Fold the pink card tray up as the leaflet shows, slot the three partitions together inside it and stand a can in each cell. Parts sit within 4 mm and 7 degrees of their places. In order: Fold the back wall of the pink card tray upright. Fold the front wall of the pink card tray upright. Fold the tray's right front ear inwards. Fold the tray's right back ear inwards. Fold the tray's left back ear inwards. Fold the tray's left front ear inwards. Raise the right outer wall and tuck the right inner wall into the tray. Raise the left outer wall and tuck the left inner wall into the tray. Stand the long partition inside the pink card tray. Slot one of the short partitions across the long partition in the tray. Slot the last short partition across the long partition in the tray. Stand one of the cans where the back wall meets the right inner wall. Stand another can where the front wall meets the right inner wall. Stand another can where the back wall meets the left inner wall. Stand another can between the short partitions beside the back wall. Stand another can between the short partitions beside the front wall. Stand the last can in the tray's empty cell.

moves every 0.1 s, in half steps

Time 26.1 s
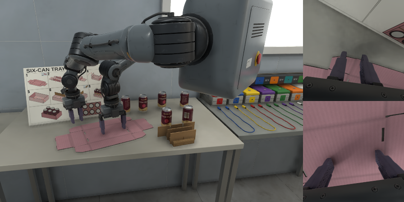C521 R455626473501600500587498549094e508520507 L407621488503600502580497560032e444523429

R500518500 L509502504
hold
hold
hold
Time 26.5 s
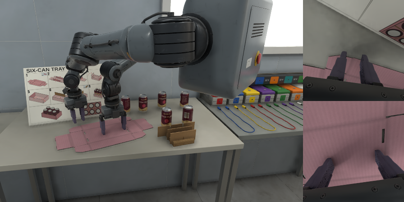C521 R455626473501600500587499549093e508520508 L408621489503600502580497560032e444523429

R505494503 L494502499
R512480509502502499500 L490504500500502500500
R521486522500506500500 L489504503
R531504533500506502500e522492543 L489504503500502500500
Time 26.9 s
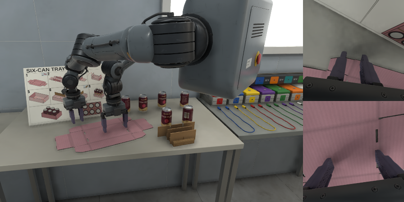C521 R457624476501600500588499547094e510518512 L406621489503600502580497560032e446525431

R523522522500504502500 L495502503500502500500
R507530506
R492520492
R484520488 L499502498
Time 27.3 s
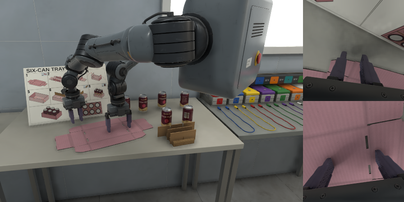C521 R460626479500600500589500546094e511519515 L405622489503600502581496559032e447525432

R476520480500498500500
R471520474
R470520472500498500500
R472520472
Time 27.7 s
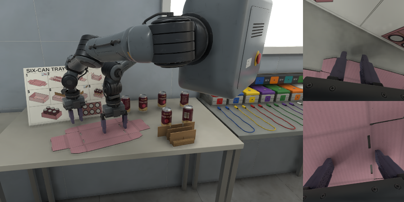C521 R455626476500600500588500547094e509520509 L405622489503600502581497559032e447526433

R478520474500498498500
R483520477
R492520484501498496500
hold
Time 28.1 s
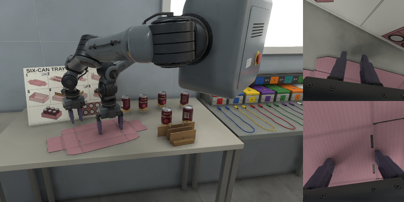C521 R451626474500600500588500547092e507521504 L405622489503600502581497559032e447526433

hold
hold
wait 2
L501502494
hold
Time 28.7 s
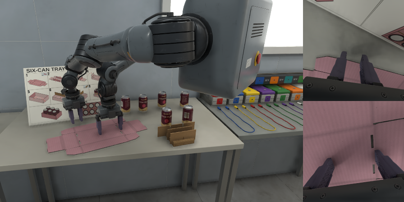C521 R451626473500600500588499547092e506521504 L405622489503600502581497559032e447526432

hold
hold
hold
Le495492495
hold
